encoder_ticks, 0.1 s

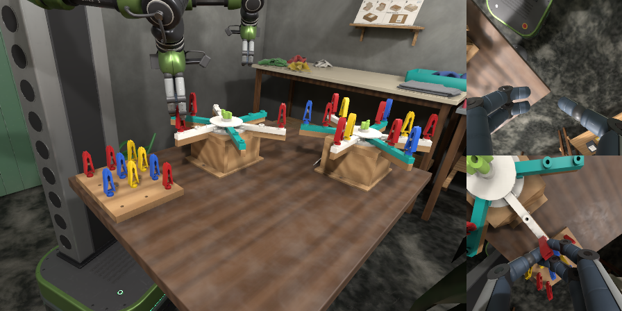R joints -20 -8 94 34 -95 70, 361 -61 152, 11 -3 -99, 63 -77 9, 0, tips 0 -7 142, 12 12 146, -12 -6 140. L joints 32 -13 106 -40 -90 -95, 302 441 206, 0 0 -100, -47 88 0, 37, tips 0 28 130, 12 -27 131, -12 -26 131. Torso joints 833. Base. Camera 770 -590 354, -40 82 -42, 89 46 5
1818,1952,3122,2434,973,2841,0,0,-7,142,12,12,146,-12,-6,140,2407,1906,3257,1594,1019,964,37,0,28,130,12,-27,131,-12,-26,131,833,0,0,2048

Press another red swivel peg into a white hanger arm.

1820,1954,3111,2435,971,2840,0,0,10,132,12,-7,139,-12,-14,135,2406,1906,3258,1593,1016,963,38,0,28,130,12,-27,131,-12,-26,131,832,0,0,2048
